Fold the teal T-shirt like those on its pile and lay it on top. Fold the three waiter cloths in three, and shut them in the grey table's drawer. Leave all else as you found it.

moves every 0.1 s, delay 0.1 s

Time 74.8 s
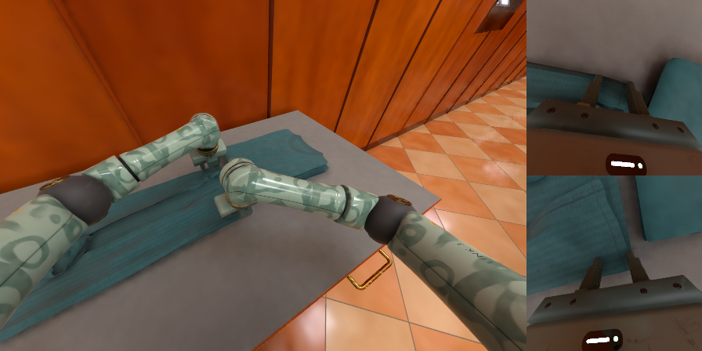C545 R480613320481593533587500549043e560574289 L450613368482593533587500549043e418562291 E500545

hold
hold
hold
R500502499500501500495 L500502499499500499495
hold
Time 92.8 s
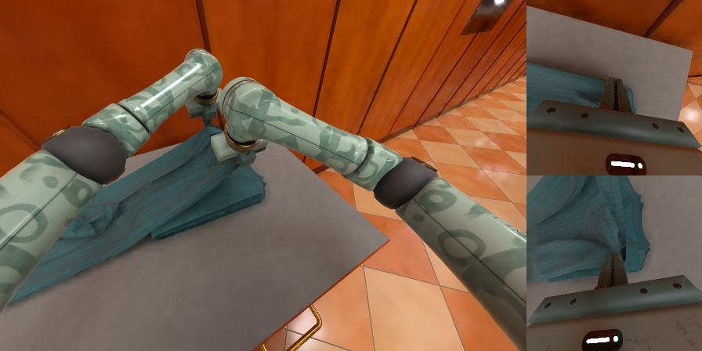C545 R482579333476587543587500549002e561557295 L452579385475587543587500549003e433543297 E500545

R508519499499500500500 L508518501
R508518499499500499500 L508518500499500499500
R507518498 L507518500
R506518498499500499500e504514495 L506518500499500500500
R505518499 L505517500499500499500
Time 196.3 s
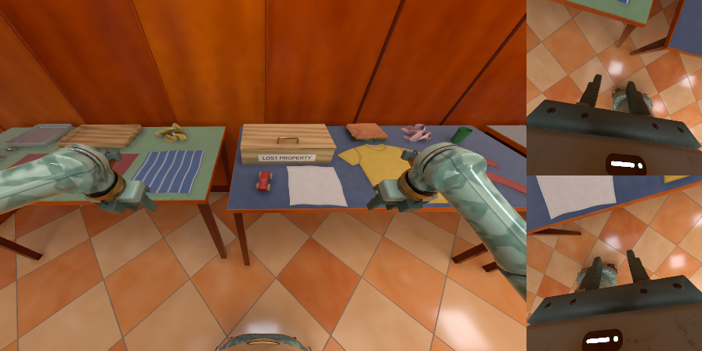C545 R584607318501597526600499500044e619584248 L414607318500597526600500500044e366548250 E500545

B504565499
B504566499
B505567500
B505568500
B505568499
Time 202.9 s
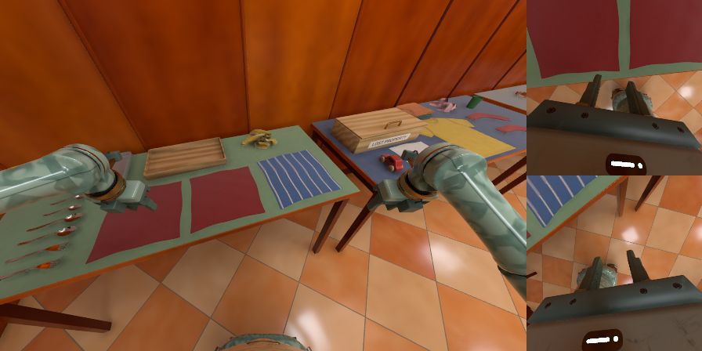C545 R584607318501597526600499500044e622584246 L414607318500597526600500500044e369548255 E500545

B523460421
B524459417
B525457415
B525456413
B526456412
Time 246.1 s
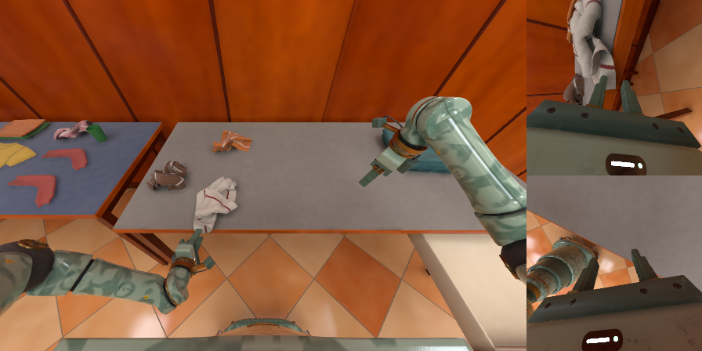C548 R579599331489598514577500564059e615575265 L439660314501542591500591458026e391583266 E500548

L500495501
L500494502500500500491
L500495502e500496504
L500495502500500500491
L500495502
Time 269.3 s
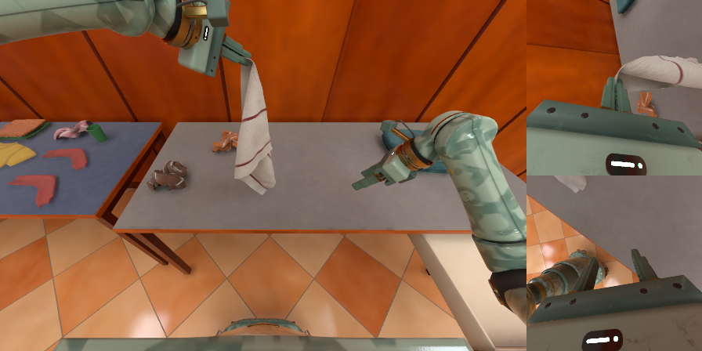C548 R568596326461588526567507574056e612588255 L491528352563550559464587466002e395511283 E500548

R488497494505495509500 L500498492500512500500
R488497494506495509500 L500498492500513500500
R487496494506495509500 L500498492500513500500
R486497494506495510500e484517490 L500498492500513500500
R487497494506495510500e483517490 L500498492500514500500
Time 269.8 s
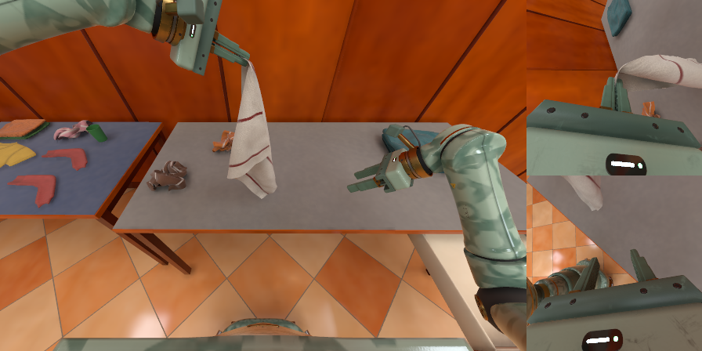C548 R562595323445578531558510581056e606596250 L491527349575550544457587474002e393517284 E500548

R487497494506495510500e483516490 L500499491500514501500
R487496494506495509500e484515491 L500499491500514501500
R487496494506496509497 L501498492500513500500
R487497493506496510497 L501498492500513500500
R486497493506495510500 L500499492500513500500
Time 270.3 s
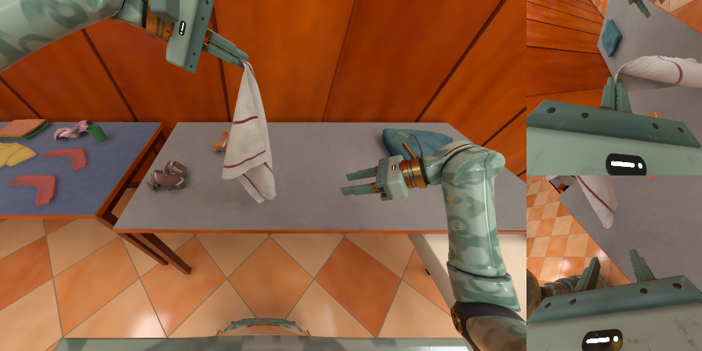C548 R555593320430563533550510586053e597604245 L491526345583550525452587485002e394523287 E500548

R487497494506495509500 L500498492500513500500
R487497494506495509500 L500498492500513500500
R487497494506495509500 L500498492500513500500
R488497494505495509500 L500499492500513500500e510509508
R489497495505496509500 L500498492500512500500e512511509
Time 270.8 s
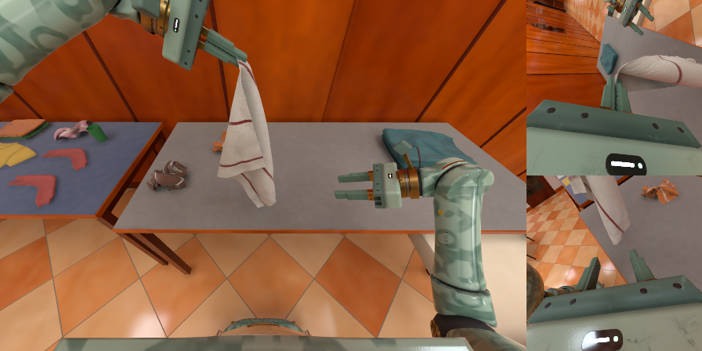C548 R548592317418547532540508591053e589609241 L491525341587550505450587497002e398526290 E500548

R489497495505496508500 L500499493500511500500e512512509
R489497495505496508500 L500498493500511500500e513509509
R489497495505496508497e483508496 L500499494500510501500e514509509
R490497496505497507497e483504496 L501498494500510500500e513506507
R491497495504497507500e485503496 L501499493500510500500e512505506
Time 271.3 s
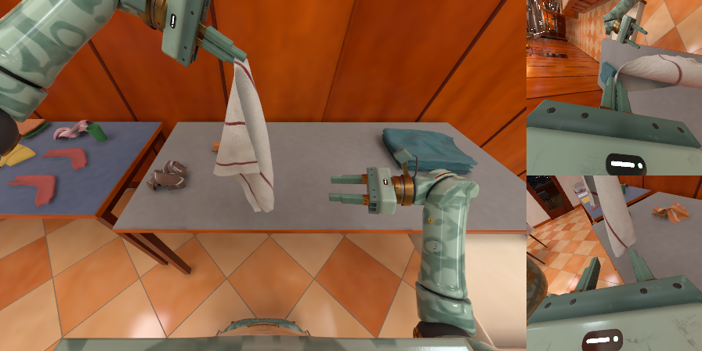C548 R542590315410531530533505594050e581612238 L491524337586550488450587507002e405531294 E500548

R492498495504497506500 L500499494500509500500e511504505
R492498496504497506500 L500498495500508500500e511503505
R492498496503497505500 L501499495500507500500e512505506
R493498496503497505500 L500499495500507500500e514509506
R494498497503497504500 L500499496500506501500e515509506
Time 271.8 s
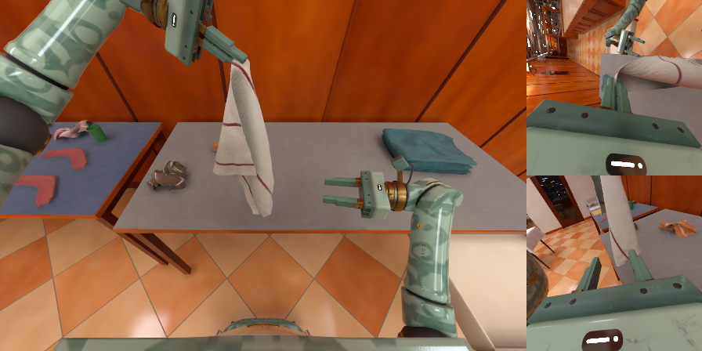C548 R538589313406520526527502596050e575614237 L491524335583550475452587514002e411534297 E500548

R495499498502498504500 L500499496500506500500e514508505
R497499498 Le509506503
hold
hold
hold
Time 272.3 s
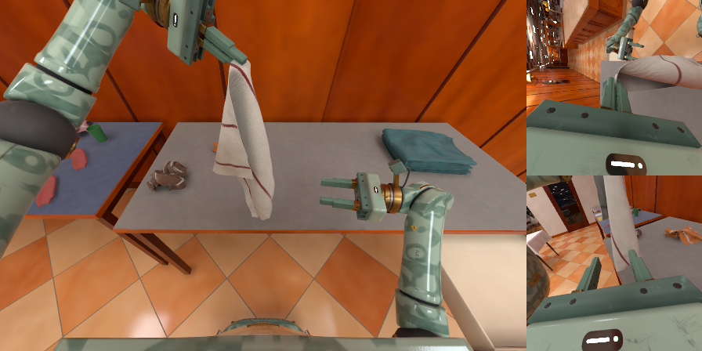C548 R536589312404515525525500597050e573614236 L491524334581549470453587517002e415537299 E500548

hold
hold
R500499499501500500500
L500499500501500500500
R500500500
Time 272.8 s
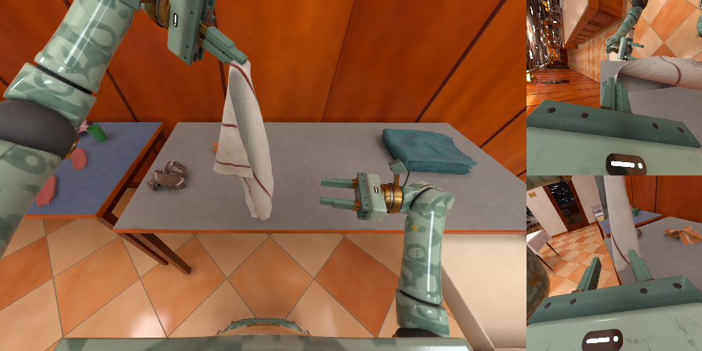C548 R536589312404514525525500597050e573614236 L491524334581550470453587517002e415537299 E500548

hold
hold
hold
hold
hold
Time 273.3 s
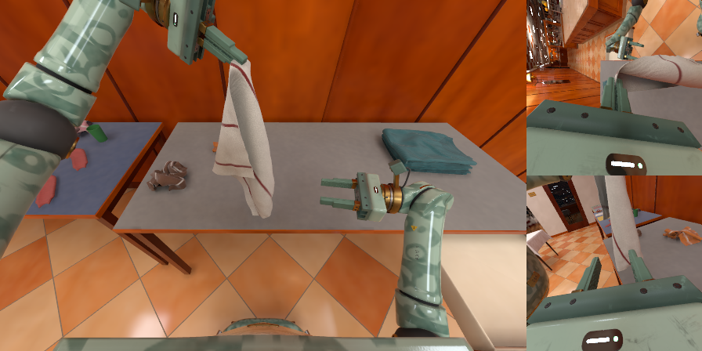C548 R536589312404514525525500597050e573614236 L491524334581550470453587517002e415536299 E500548

L500500499
hold
hold
hold
hold
hold
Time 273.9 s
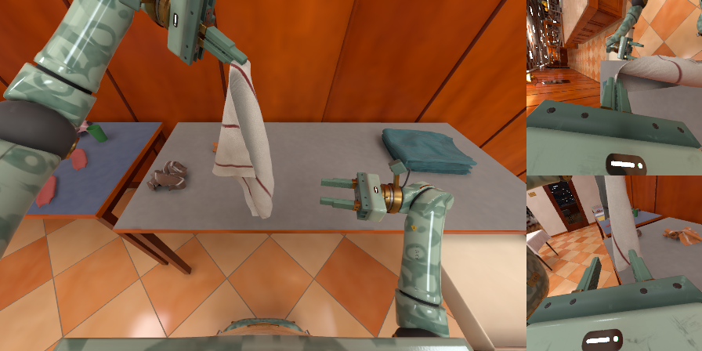C548 R536589312404514525525500597050e573614236 L491524334581550470453587517002e415537299 E500548

hold
hold
hold
hold
hold
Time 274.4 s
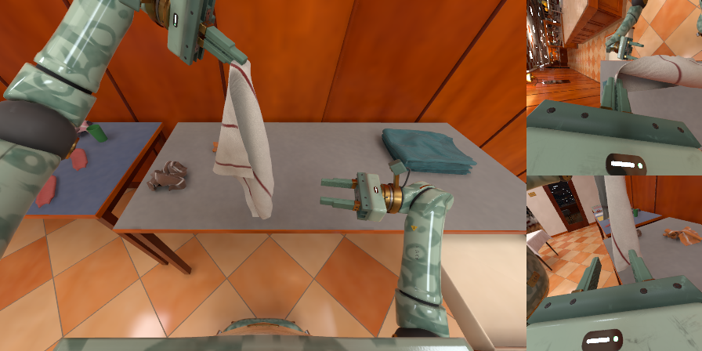C548 R536589312404514525525500597050e573614236 L491524334581550470453587517002e415537299 E500548

hold
hold
R495497499500500500497
R490494499500501500495
R486491499500502501500
R485491499500503501497
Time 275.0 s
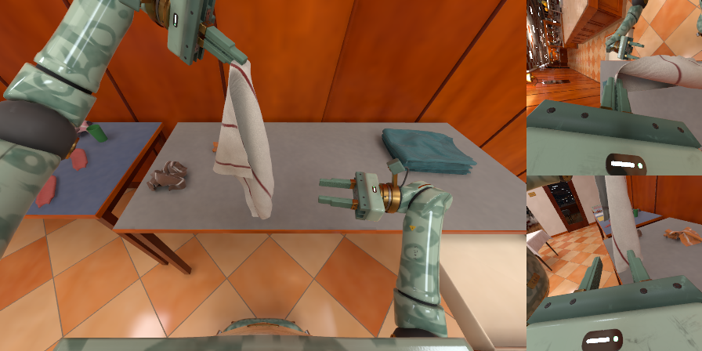C548 R534588312404514526526500597045e571614236 L491524334581550470453587517002e415537299 E500548

R483490499500503501500
R481490499500503501496e481503501
R479490499500503501500e478502501
R478490499501503501497e476501500
R477490499501503501500e475500498
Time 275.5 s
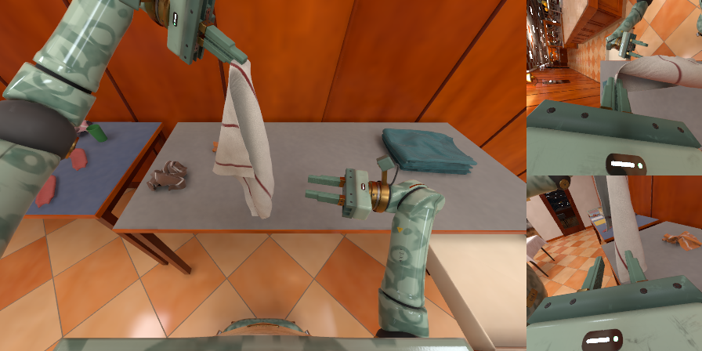C548 R524583312406513531531500595035e561615236 L491524334581550470453587517002e415536299 E500548

R478491498500503501500
R485494499e493500497
R494498499500501500500e510501496
R499500500e518501496
R491498499500502501497e509501495
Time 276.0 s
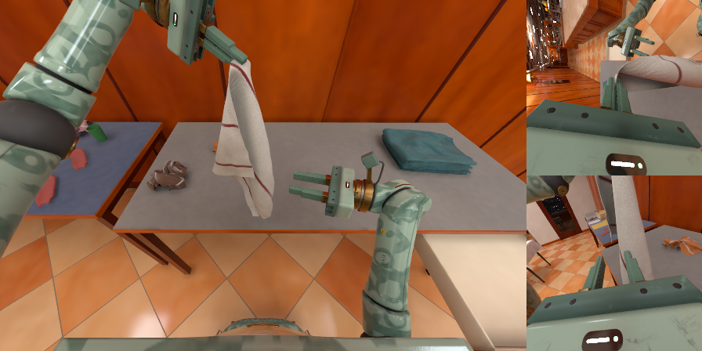C548 R516580312407512534534500594035e559615235 L491524334581550470453587517002e415537299 E500548

R482495500500503501497e494501495
R485496499e497501496
R494498499e512500498
R499500499e520500498
R492499500501502501500e511500497
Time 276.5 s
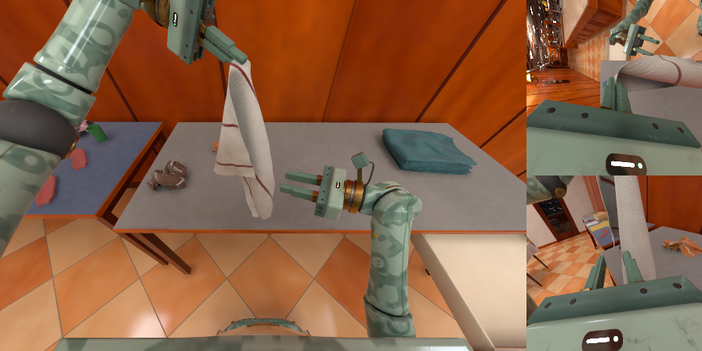C548 R511579312408511537537501593032e563616233 L491524334581550470453587517002e415537299 E500548

R481498500501503501500
R475498500
R475498502500501500500
R477500505500501500500
R478501507
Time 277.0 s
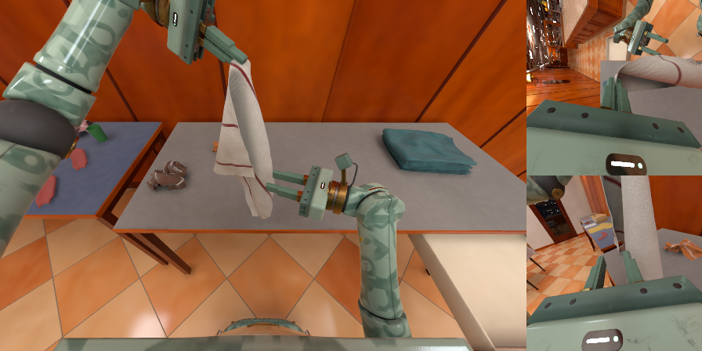C548 R500578313409510540540500592032e556616233 L491524334581550470453587517002e415536299 E500548

R480501508
R481501509e495498509
R483502509e498498509
R486503509
R488503508
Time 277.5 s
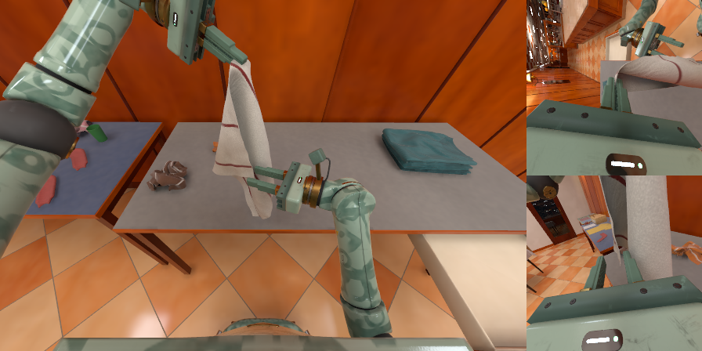C548 R491579317409510540540500592032e551615237 L491524334581550470453587517002e415537299 E500548

R489502506e497499506
R493501504e501500504
hold
hold
hold
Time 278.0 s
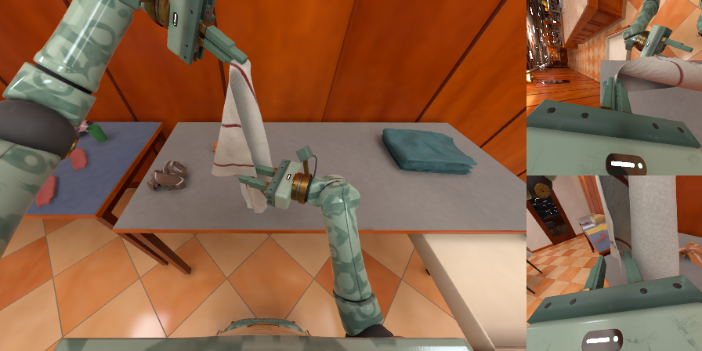C548 R487580320409510540540500592032e551614239 L491524334581550470453587517002e415536299 E500548

hold
hold
hold
hold
hold
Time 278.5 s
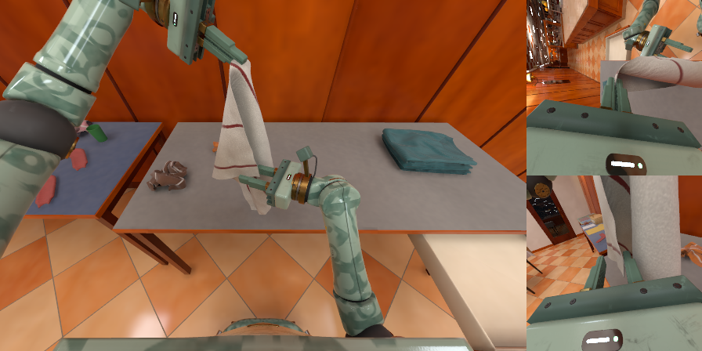C548 R487580320409510540540500592032e551614239 L491524334581550470453587517002e415536299 E500548

hold
hold
hold
hold
hold
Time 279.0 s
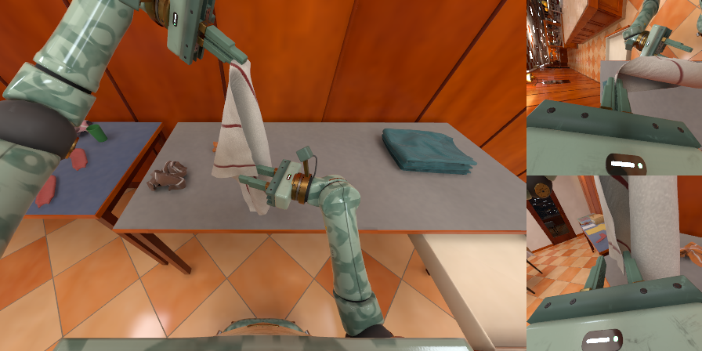C548 R487580320409510540540500592032e551614239 L491524334581550470453587517002e415537299 E500548

hold
hold
hold
hold
hold
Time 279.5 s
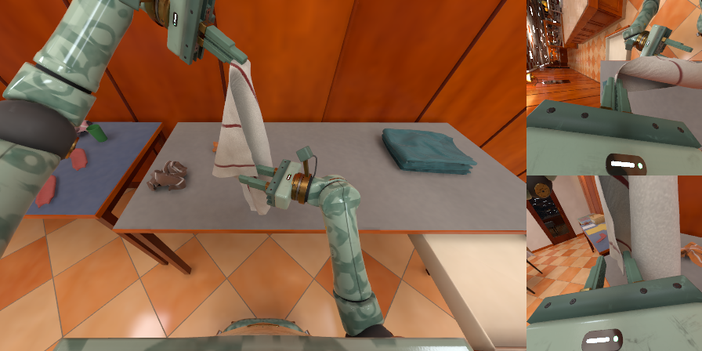C548 R487580320409510540540500592032e551614239 L491524334581550470453587517002e415536299 E500548

hold
hold
hold
hold
hold
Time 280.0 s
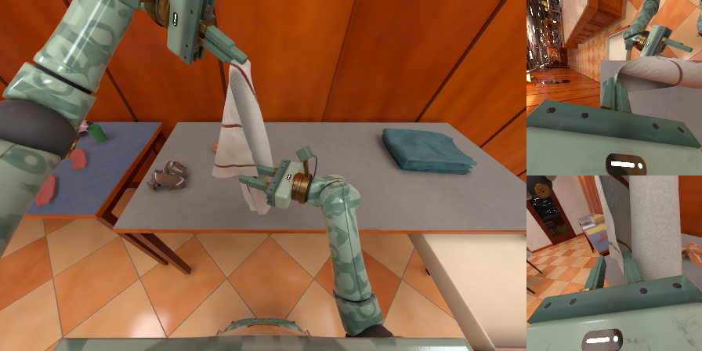C548 R487580320409510540540500592032e551614239 L491524334581550470453587517002e415537299 E500548

hold
hold
hold
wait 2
R502499498500500500494
R505499497500500500488
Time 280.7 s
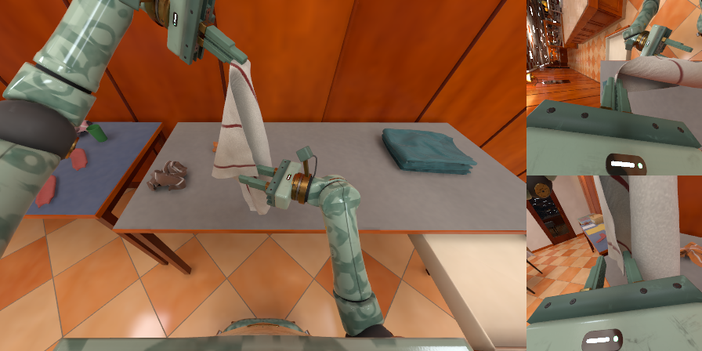C548 R487580320409510540540500592032e551614239 L491524334581550470453587517002e415537299 E500548

R507499497
R507499497
hold
hold
hold
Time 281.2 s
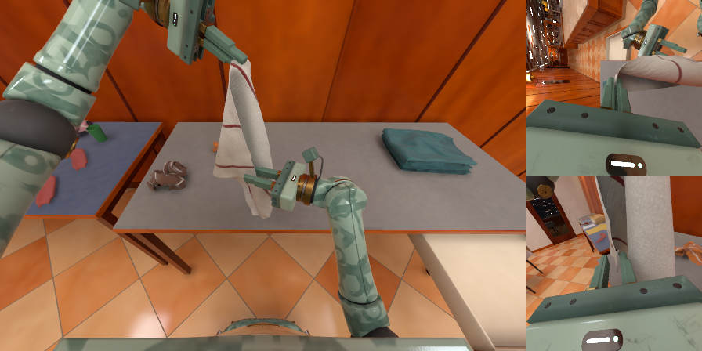C548 R490580319409510540540500592020e553615238 L491524334581550470453587517002e415537299 E500548

R500500499500500500490
hold
hold
hold
R500499500500500500490
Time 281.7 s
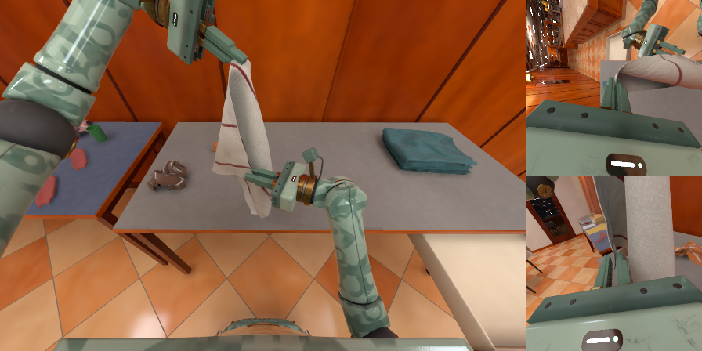C548 R490580318409510540540500592009e553615238 L491524334581550470453587517002e415536299 E500548

hold
hold
hold
hold
hold
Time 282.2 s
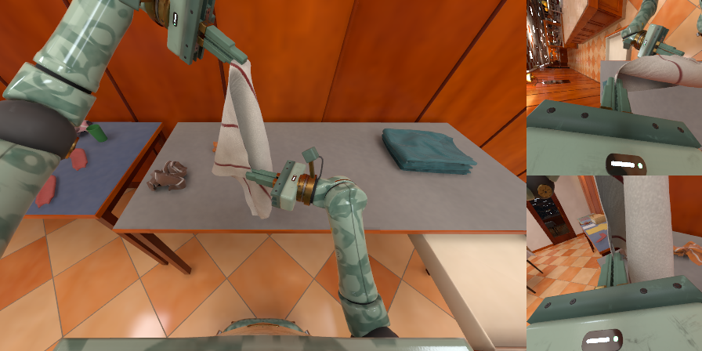C548 R490580319409510540540500592002e553615238 L491524334581550470453587517002e415536299 E500548

hold
hold
hold
hold
hold
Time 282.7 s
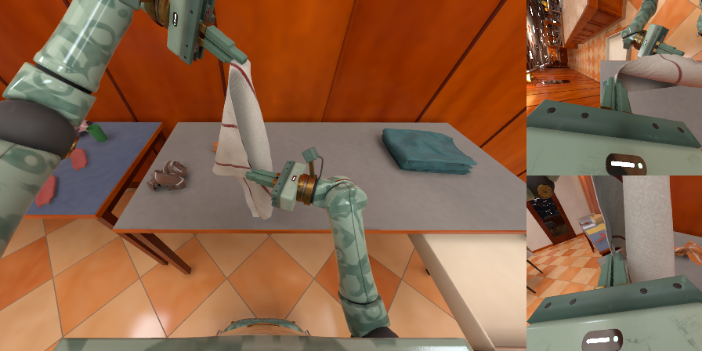C548 R490580319409510540540500592002e553615238 L491524334581550470453587517002e415537299 E500548

hold
hold
hold
hold
hold
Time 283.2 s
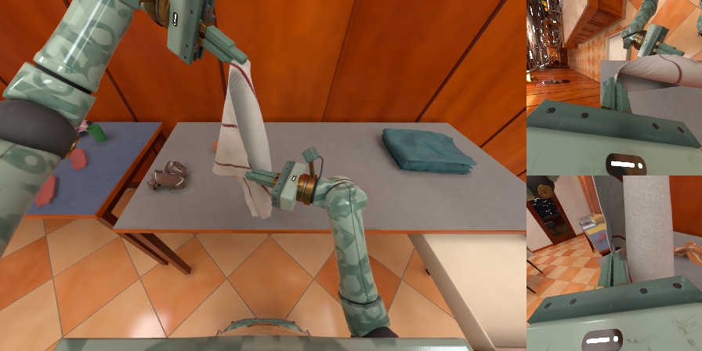C548 R490580319409510540540500592002e553615238 L491524334581550470453587517002e415537299 E500548

hold
hold
hold
hold
hold
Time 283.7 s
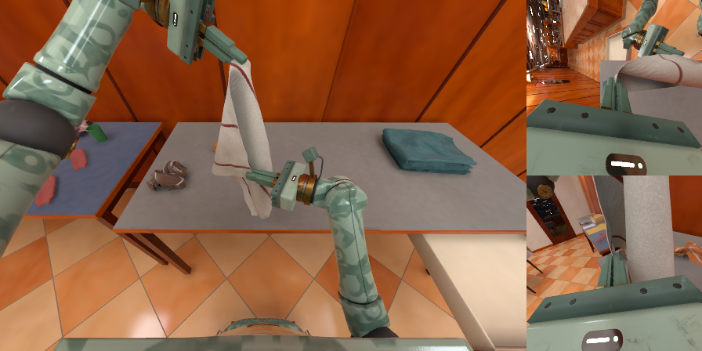C548 R490580319409510540540500592002e553615238 L491524334581550470453587517002e415536299 E500548

hold
hold
hold
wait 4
R502497501500500498500 L499499500500498501500
R504495502501500497500 L498499501499496501500
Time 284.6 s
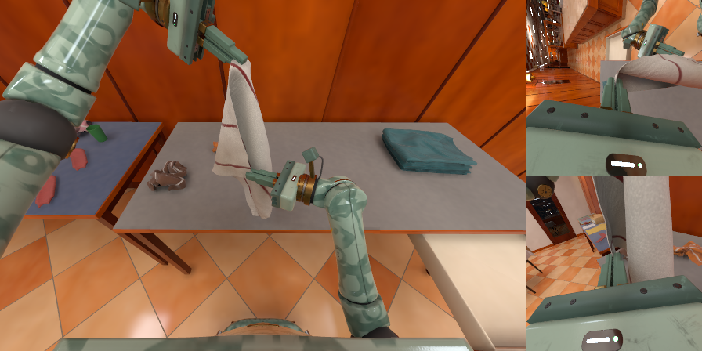C548 R490579319409511540540500592002e554614239 L491524334581550471453587517002e415536299 E500548

R505494503501501496500 L498499501499494501500
R505493503501501495500 L497500501499493501500
R505492504500501494500 L497500502499493502500
R506492504501500494500 L497500502499493502500
R507491504501500493500 L497500502499492502500
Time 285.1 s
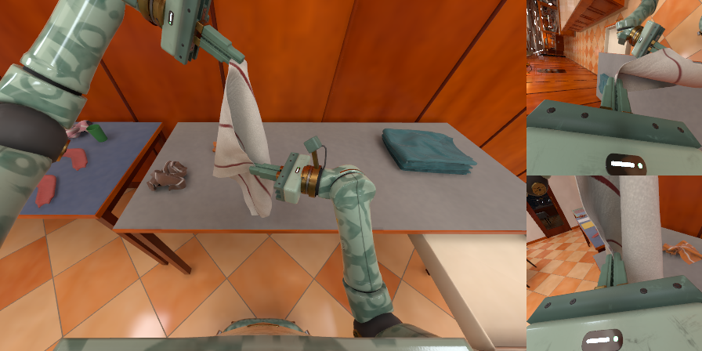C548 R493576321411519541541495591002e557613246 L490524335583552479449585509002e411537297 E500548

R507491504501500493500 L496500502499491502500
R506490505501500493500 L496499502499490502500
R507490506501501492500e508492521 L496500503499490502500
R508489506501501492500e508490523 L496500503499490502500
R509488506501501491500e511489524 L495500503498489502500
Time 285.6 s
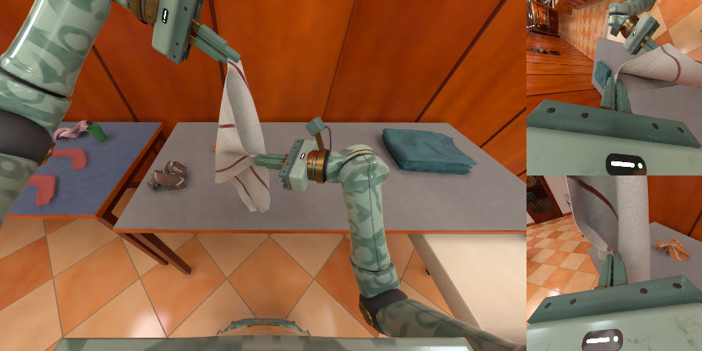C548 R497571324414530542541488591002e563609257 L488524337584555493445584498002e406538295 E500548

R509488506502501491500 L495500503498489503500
R509487506502501491500 L495500503498488503500
R509487507501500491500 L495499503498488503500
R510487507501500490500 L495499503498487503500
R510487507501501490500 L495500503498487503500
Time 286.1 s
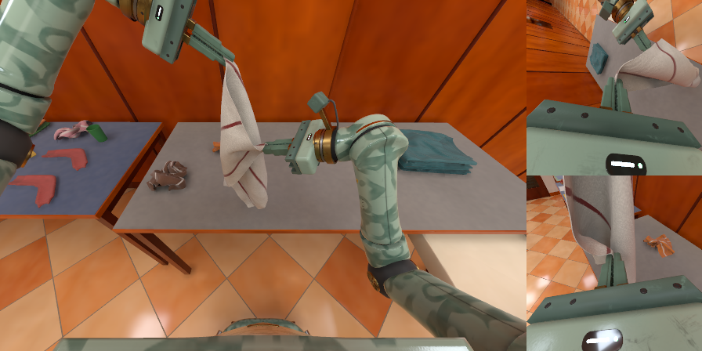C548 R501565328421543544539479590002e570600270 L485524339580559509443580483002e401536293 E500548

R510487507502501489500 L494500503498487503500
R510486507502501489500 L494499504498487503500
R511486507502501489500e511475523 L494499504498486503500
R511485508501501490500e510474521 L495500504498486503500
R511485508501500489500e511472520 L494500503498486503500
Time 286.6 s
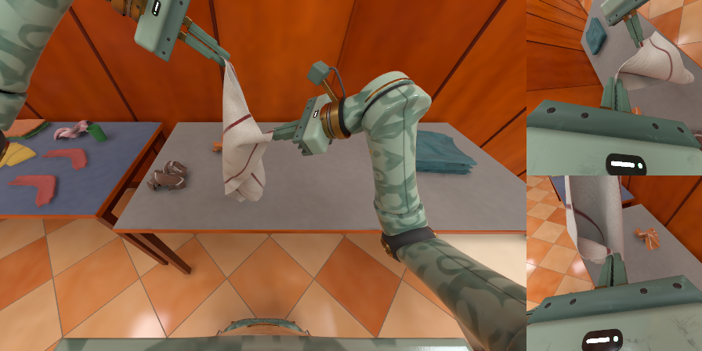C548 R507558332432556547536470588002e577588282 L482525341573564525445576466002e397532290 E500548

R511485508502500489500 L494500504498486503500
R511486507502501489500 L494500504498486503500
R510486507501501489500 L495500504498486503500
R511485508501501489500 L494500504498485503500
R511485508502501489500 L494500503497485503500
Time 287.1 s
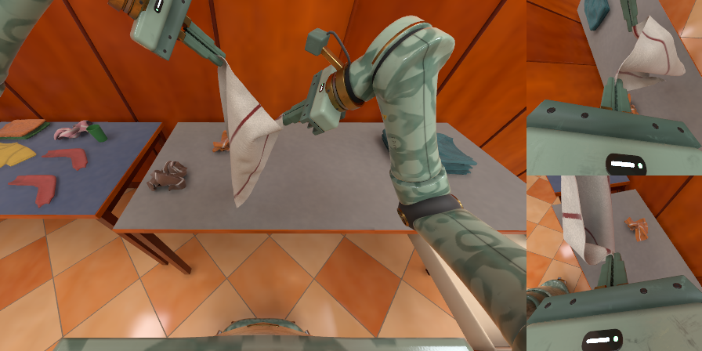C548 R512551336444567549530461587002e582572291 L479525343561568540452572450002e395527288 E500548

R511485508502501489500 L494500503497486504500
R510486507502500489500 L494500503498486504500
R511486507501501489500 L494499504498486503500
R511486507501501489500 L494499504498487503500
R510486507502501490500e500475506 L495500504498487503500
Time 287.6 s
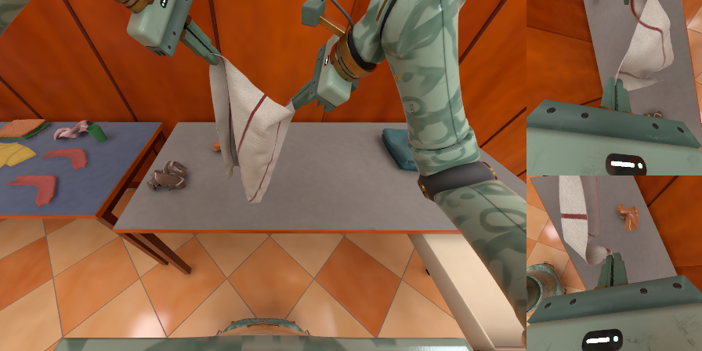C548 R518544340460576551523454586002e586556296 L476526346545574550462567436002e396521288 E500548

R510486507502501490500e499478505 L495500503498487503500
R510487507502501490500 L495500503498487503500
R509487507502501490500 L495500503498487503500
R509488507501500491500 L495500503498488503500
R509488506501500491500 L496499503499489502500
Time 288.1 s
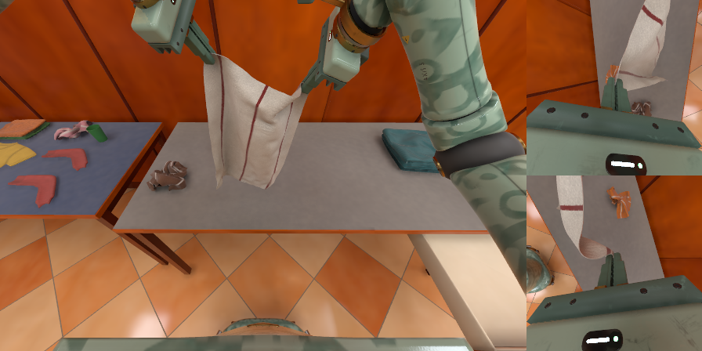C548 R523538345474580554515448584002e586545298 L473526348529578556474563427002e399515288 E500548

R508488505502500491500 L496499503499489502500
R508488505502501491500e502476500 L495500502498489502500
R508489505501501492500e503476499 L496500502498489502500
R508490505501501493500e504480498 L496500502499490502500
R507491505501500493500e502482498 L496499502499491502500
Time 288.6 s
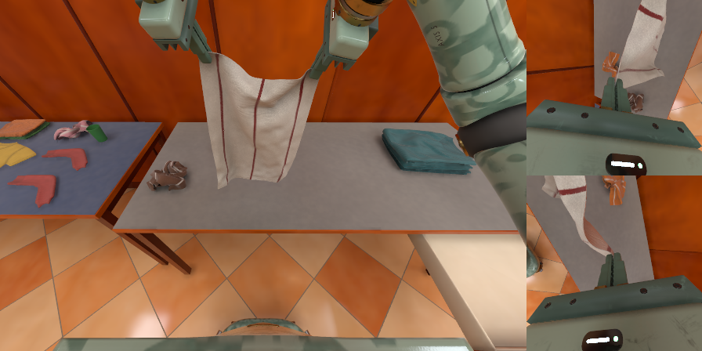C548 R527532348487582555508445583002e587533298 L471526349515580558487560421002e403509288 E500548

R506491504501500493500e501483498 L496499502499491502500
R506491504501500494500e500483498 L497499502499492502500
R506492504501501494500e498488499 L497500501499493502500
R506492504501500495500e498489499 L498500501498493501500
R504494503501500495500 L498500501499493501500
